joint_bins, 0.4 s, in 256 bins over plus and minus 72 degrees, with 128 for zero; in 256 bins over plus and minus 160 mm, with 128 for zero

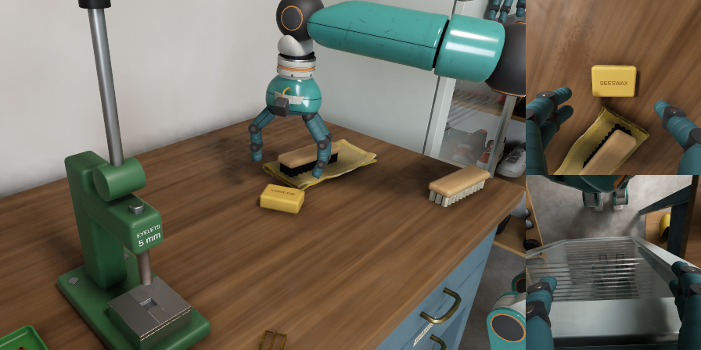R joints 169 43 -99 101 -33 82 171, 302 39 1163, 0 0 -100, 0 100 0, 126, tips 0 -75 146, 12 74 147, -12 74 147. L joints 15 101 8 65 -82 94 6, 388 684 964, 2 3 -100, 91 42 3, 94, tips 0 56 146, 12 -55 147, -12 -55 147. Torso joints 420. Camera -63 1201 1293, 62 -63 -46, -70 -71 3

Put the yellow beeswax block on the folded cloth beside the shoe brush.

128 128 128 128 128 128 128 255 128 128 128 128 128 128 128 128 128 144 126 115 119 128 132 125 191 128 128 128 128 128 128 128 128 128 128
